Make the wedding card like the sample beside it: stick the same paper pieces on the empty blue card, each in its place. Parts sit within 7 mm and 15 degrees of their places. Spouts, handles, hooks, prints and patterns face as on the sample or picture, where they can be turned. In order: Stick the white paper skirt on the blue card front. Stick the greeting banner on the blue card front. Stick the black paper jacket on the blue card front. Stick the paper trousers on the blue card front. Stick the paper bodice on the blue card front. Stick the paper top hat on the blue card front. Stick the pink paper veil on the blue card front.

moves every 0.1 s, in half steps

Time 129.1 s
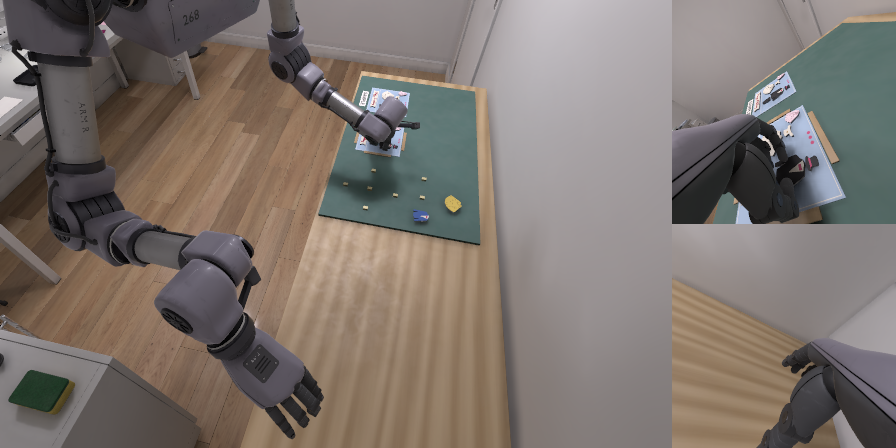C552 R485653291500600500584500446096t515488623i526605624m505606625r484606622l460602603e400625349 L549704495500600500498500400011t515473609i522439609m505456574r489460566l473463559e474633495

Lt500496500i499505500
Lt500496500i499505500
Lt500496500i499505500
Lt500496500i499505500
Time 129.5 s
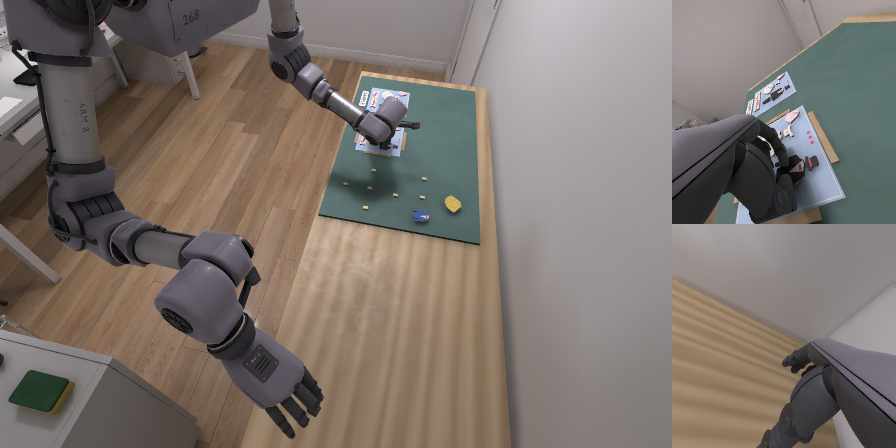C552 R485653291500600500584500446096t515488623i526605624m505606625r484606622l460602603e400625349 L549704495500600500498500400002t515468609i522445609m505456574r489460566l473463559e474633495

Lt500496500i499505500
Lt500496500i499505500
Lt500496500
Lt500495500
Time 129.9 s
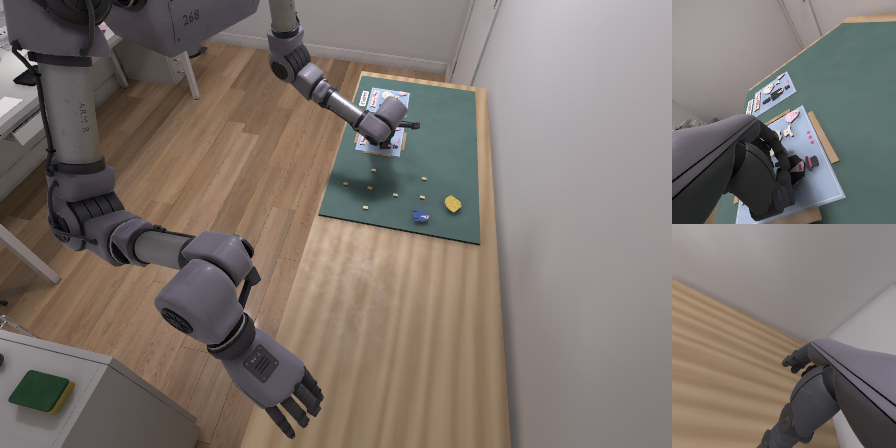C552 R485653291500600500584500446096t515488623i526605624m505606625r484606622l460602603e400625349 L549704495500600500498500400000t515463609i521450610m505456574r489460566l473463559e474633495

Lt500495500
Lt500495500
L500502500t500499499i500502499
L499506503t501497498i500503498m500500498r500500498l500500498
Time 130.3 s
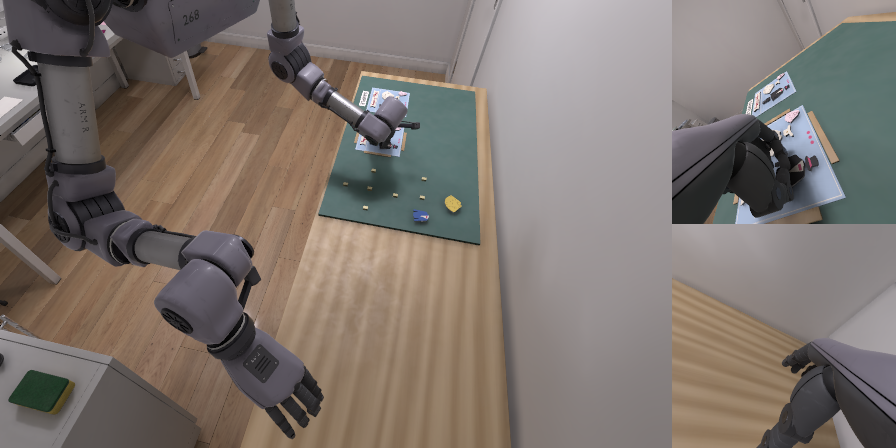C552 R485653291500600500584500446096t515488623i526605624m505606625r484606622l460602603e400625349 L549704495500600500498500400000t515461609i521450610m505456574r489460566l473463559e474633495

L500508504m500500497r500500497
L500510504m500500497r500500497l500500497
L499510503m500500497r500500497
L497510499m500500497r500499498l500499498
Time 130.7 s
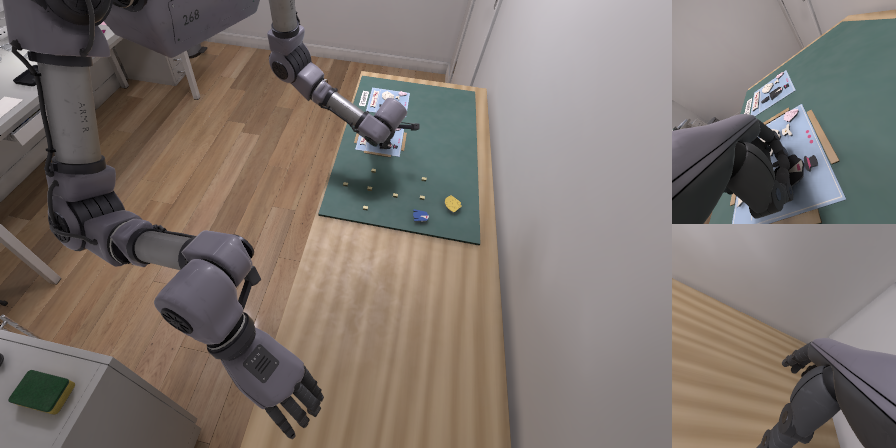C552 R485653291500600500584500446096t515488623i526605624m505606625r484606622l460602603e400625349 L549705495500600500498500400000t515460608i521450609m505456570r489460562l473463556e474633495

L496512500t501496499i500504498m500500497r500499498
L496512500t501496499m500500497r500499498l500499498
L496512500m500500497r500499497l500499498
Ll500499498
Lm500499498r500499498l500499498
hold
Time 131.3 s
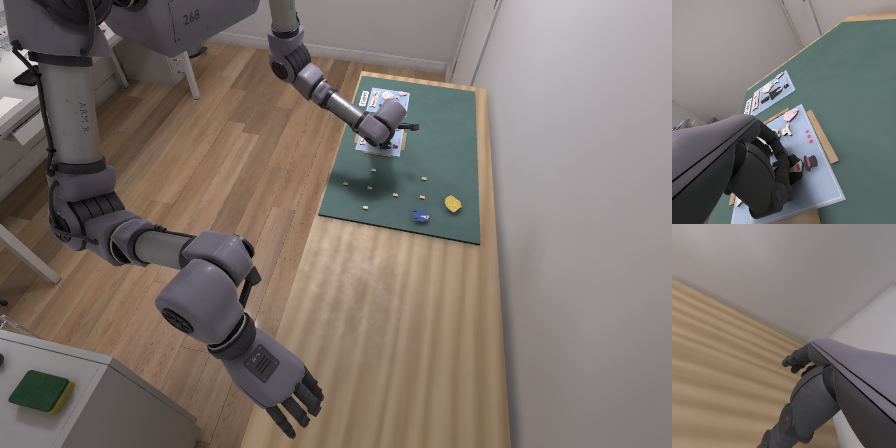C552 R485654291500600500584500446096t515488623i526605624m505606625r484606622l460602603e400625349 L549706495500600500498500400000t515460607i521451608m505455565r488458558l472460552e474633495

hold
L496510500
L497506499
hold
L497504499
L497502499
hold
L500502500
hold
hold
L500500500
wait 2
L500498500
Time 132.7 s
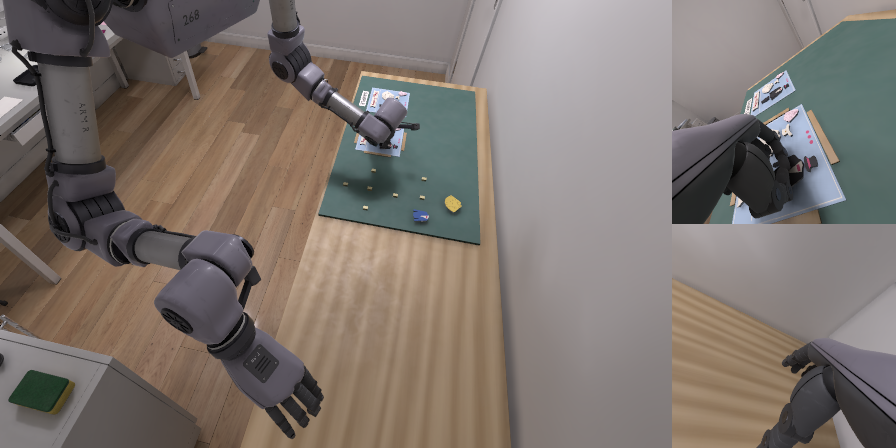C552 R485653291500600500584500446096t515488623i526605624m505606625r484606622l460602603e400625349 L549705495500600500498500400000t515460608i521451609m505455565r488458557l472460552e474633495

L500496500
L500496500t501496498
hold
hold
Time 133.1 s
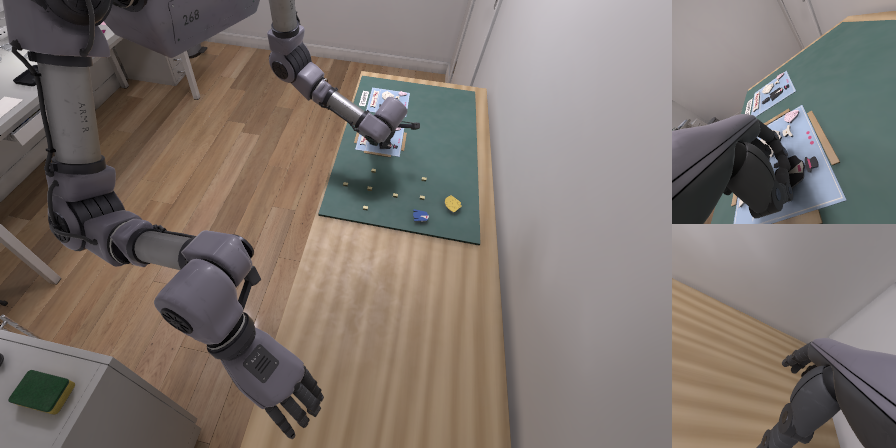C552 R485653291500600500584500446096t515488623i526605624m505606625r484606622l460602603e400625349 L549705495500600500498500400000t515460608i521451609m505455565r488458557l472460552e474633495

L498498501500504500500
L497498499500506500500t501502500i500497499m500501502r500501502l500501502
L497498499500508500500t500513501i501484501m500501505r500501505l500501504
L499496498500508500500t500520501i502478501m500500506r500502507l500501505
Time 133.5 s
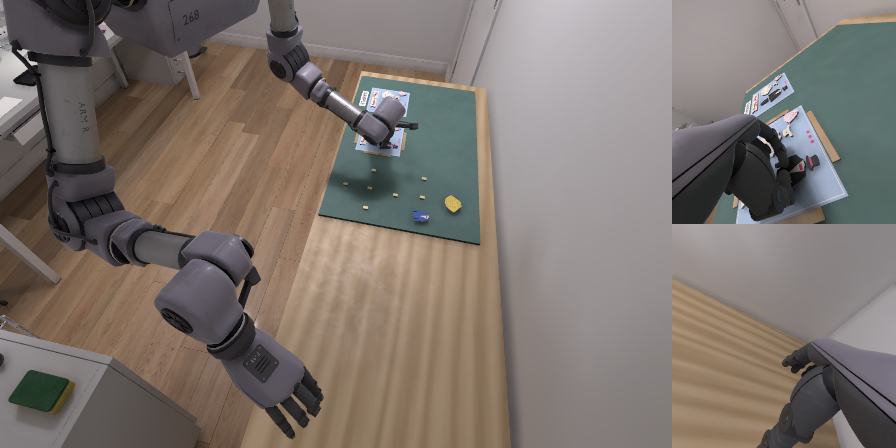C552 R485653291500600500584500446096t515488623i526605624m505606625r484606622l460602603e400625349 L548704495500600500495500400000t515463608i522445609m505456567r488459560l473461554e473633496

Li502481501m500500506r500501506l500501505
Lt500510500m500500505
hold
hold
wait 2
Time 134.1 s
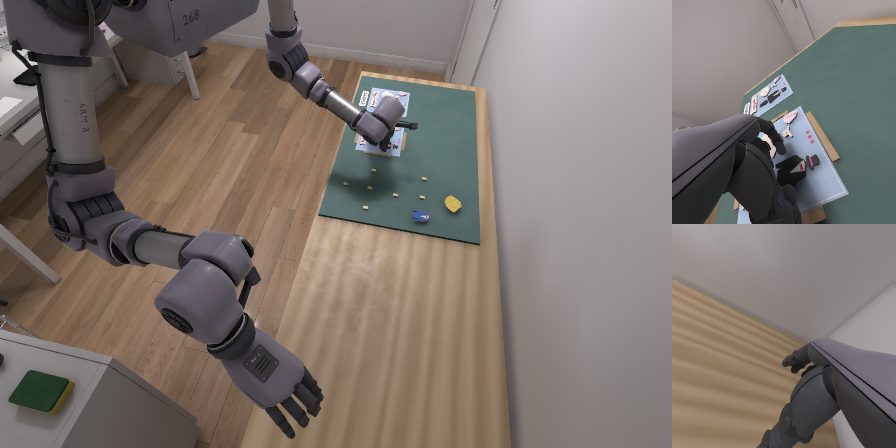C552 R485653291500600500584500446096t515488623i526605624m505606625r484606622l460602603e400625349 L548704495500600500493500400025t515481609i523426610m505456574r489460566l473462559e472633496

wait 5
L500502500
L500508500
L500512500
L500512500
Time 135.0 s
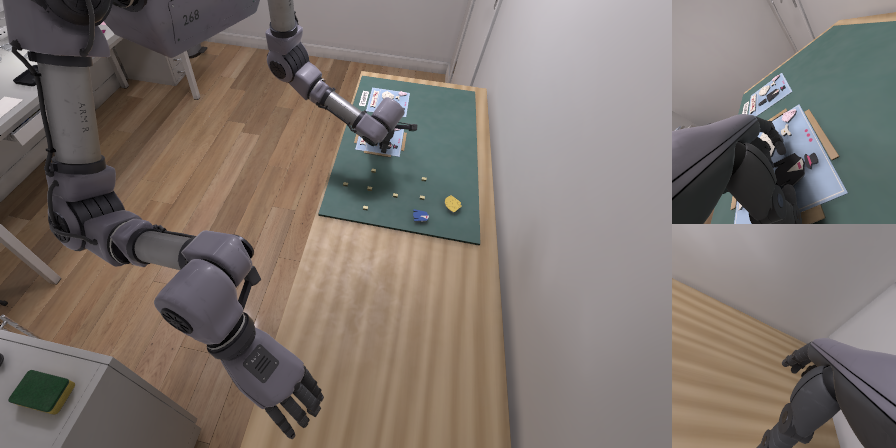C552 R485653291500600500584500446096t515488623i526605624m505606625r484606622l460602603e400625349 L548706495500600500493500400025t515481609i523426610m505456574r489460566l473462559e473633495

L500508500
L501504502
L502502504
L502500506
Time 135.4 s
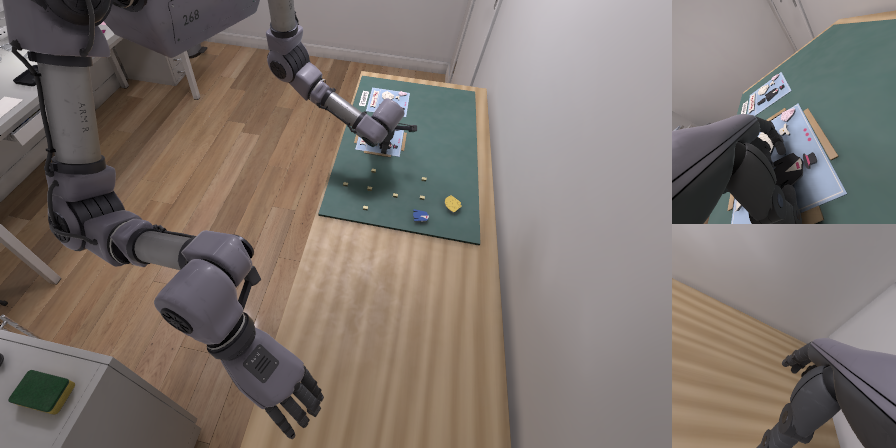C552 R485653291500600500584500446096t515488623i526605624m505606625r484606622l460602603e400625349 L549706496500600500493500400025t515481609i523427610m505456574r489460566l473462559e473633495

L501500506i500499500
Lt501500499
hold
hold
L499490498t500498500i500502500
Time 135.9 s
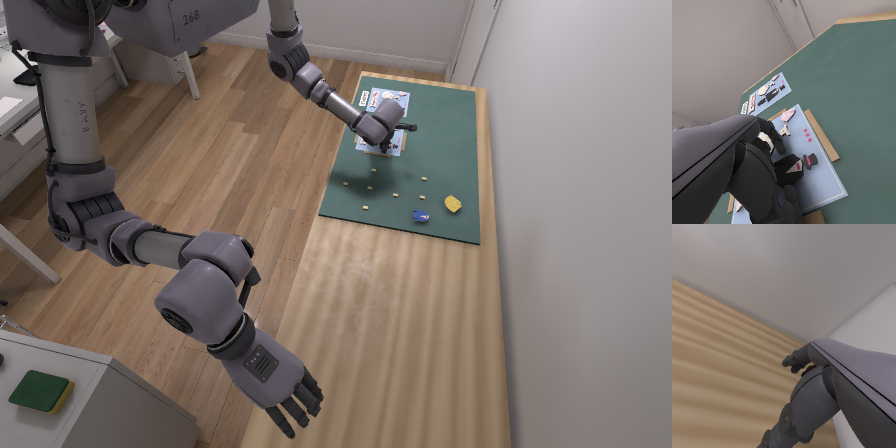C552 R485653291500600500584500446096t515488623i526605624m505606625r484606622l460602603e400625349 L549706496500600500493500400026t516482608i523426610m505456574r489460566l473462559e473633496

L496480495i500505500
L484482498500496500500t500499500
L471492504500490500500i500505500
L462498508500488500500i500505500
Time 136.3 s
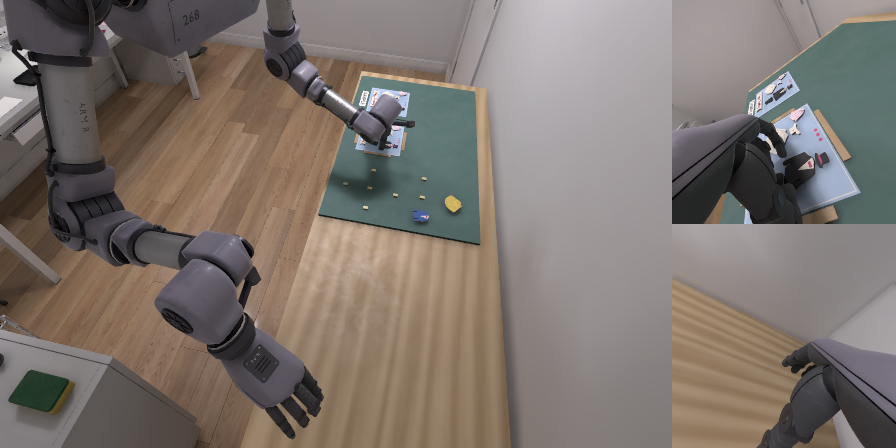C552 R485653291500600500584500446096t515488623i526605624m505606625r484606622l460602603e400625349 L545703496500600500497500400021t516480608i523432610m505456574r489460566l473462559e470633497

L464498507500490500500t500499500i500501500
L478500505500494500500t500496500i500502499m500500499r500500499l500500499
L492500501t500498500i500502500m500501500r500500501l500500501
Lt500496500r500500501l500500501
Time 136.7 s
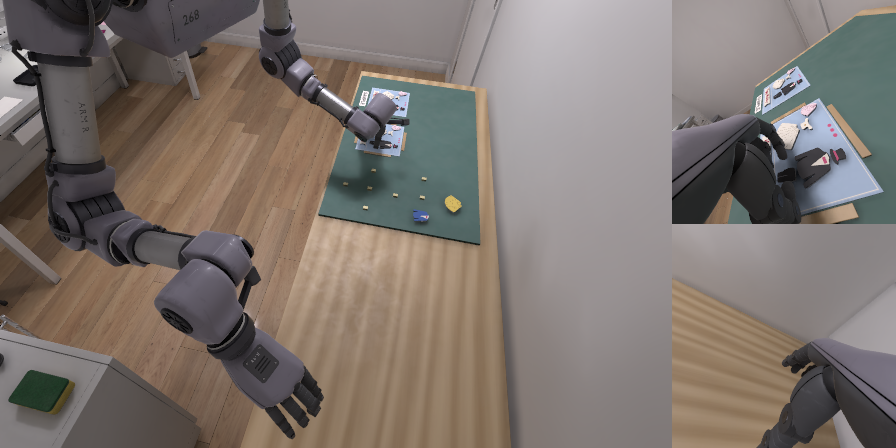C552 R485653291500600500584500446096t515488623i526605624m505606625r484606622l460602603e400625349 L541703497500600500500500400017t516478608i523435609m505457574r489460566l473462559e467632498

L500500500t500495500m500500501
hold
Lt500496500
L498500501t500500499i500502499m500500499r500500499l500500499
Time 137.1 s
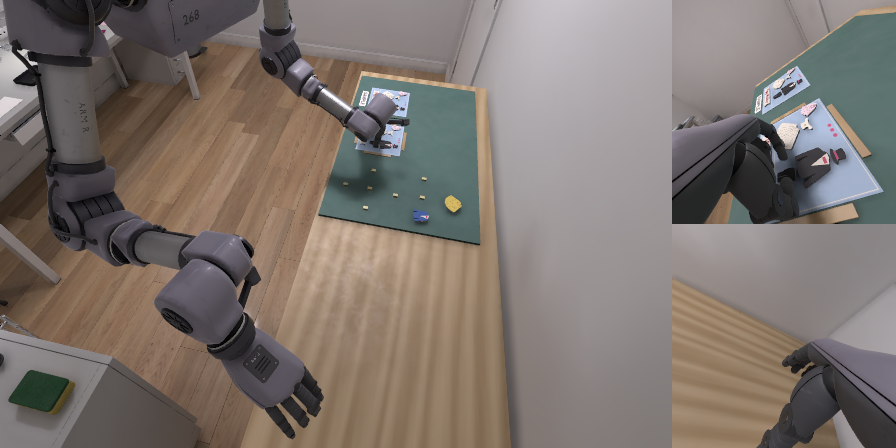C552 R485653291500600500584500446096t515488623i526605624m505606625r484606622l460602603e400625349 L541703497500600500500500400011t516472608i522436610m505456575r489460566l473462560e467632498

L485506500500504500500t500501500i500501500m500500499
L474510500500508500500
L476514500500508500500t500498499i500502499m500500499
L491512499t500498500i500499500m500500501r500500501l500500501
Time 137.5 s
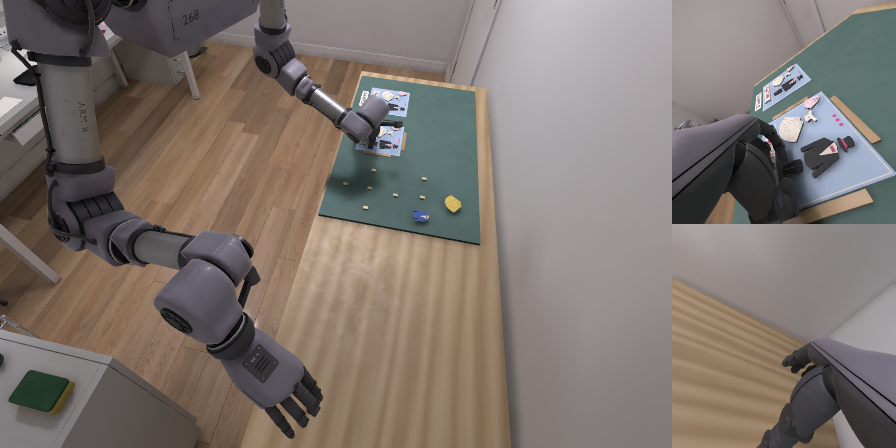C552 R485654291500600500584500446096t515488623i526605624m505606625r484606622l460602603e400625349 L537705497500600500496500400011t516473608i522437609m505456574r489460566l473462559e463632499

L500508500m500500501
L502504499
hold
L500502500
hold
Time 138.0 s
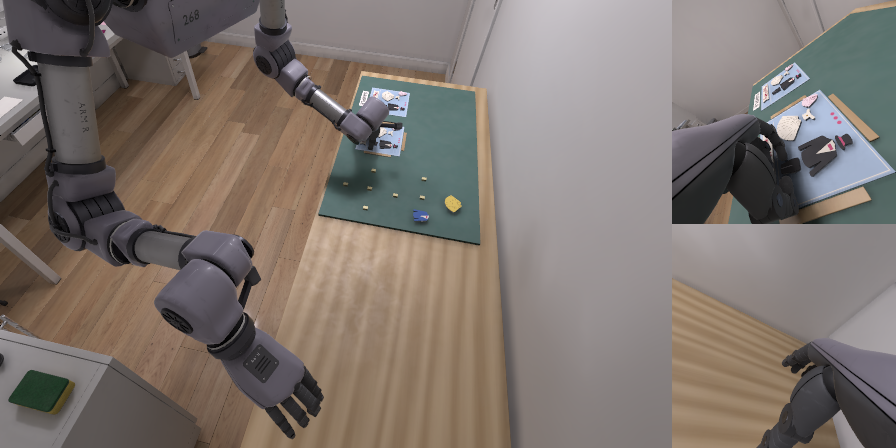C552 R485653291500600500584500446096t515488623i526605624m505606625r484606622l460602603e400625349 L537706497500600500496500400010t516472608i522436609m505456574r489460566l473462560e463632498

hold
L499500498
L498500496
L498500496
L498500496
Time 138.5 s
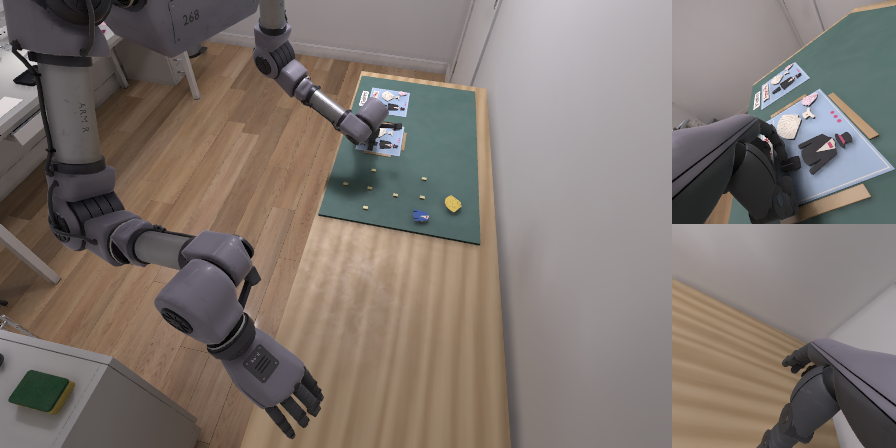C552 R485653291500600500584500446096t515488623i526605624m505606625r484606622l460602603e400625349 L537706497500600500496500400010t516472608i522436609m505456574r489460566l473462560e463632498

hold
hold
hold
L502490504t500498500i500501500
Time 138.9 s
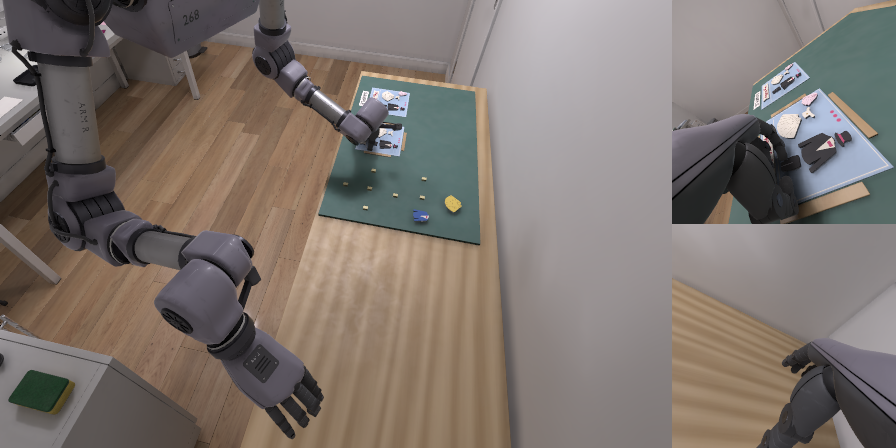C552 R485653291500600500584500446096t515488623i526605624m505606625r484606622l460602603e400625349 L537706496500600500496500400010t516472608i522436609m505456574r489460566l473462560e463632497

L502482506t500495500i500505500
L507486506
L510494502500498500500i500505500
L511500500500496500500t500498500i500505500
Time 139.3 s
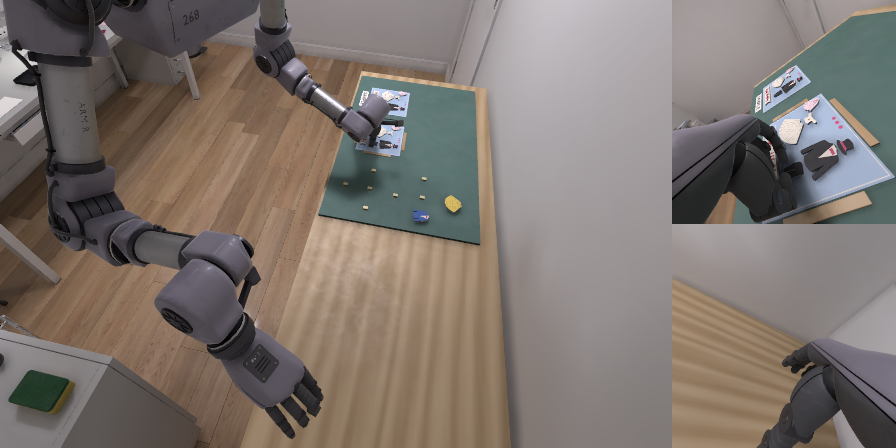C552 R485654291500600500584500446096t515488623i526605624m505606625r484606622l460602603e400625349 L538704497500600500496500400004t516467608i522440609m505456574r489460566l473462560e463632499

L509502501t500498500i500505500
L507504501t500497500i500505500
Lt500497500i500505500
Lt500496500i500505500
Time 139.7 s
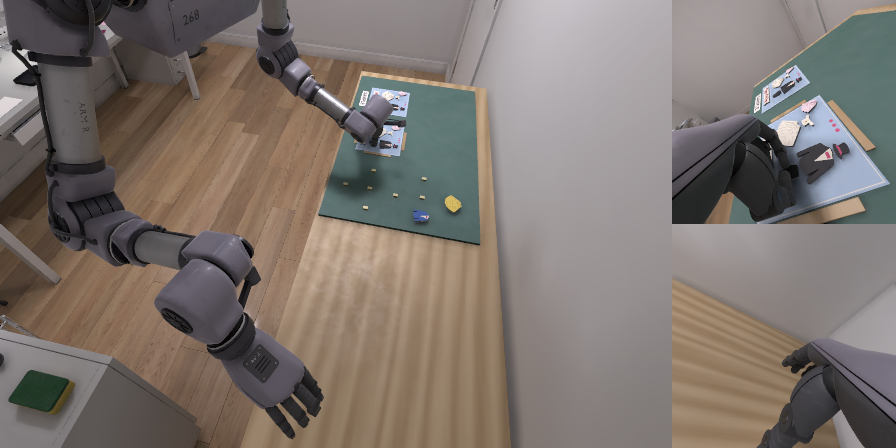C552 R485653291500600500584500446096t515488623i526605624m505606625r484606622l460602603e400625349 L539704497500600500498500400000t516464608i521447610m505456574r489460566l473462560e465632498

Lt500496500
L500504500t500496500
L500506500t500496500
L497510499t500500499i500501499
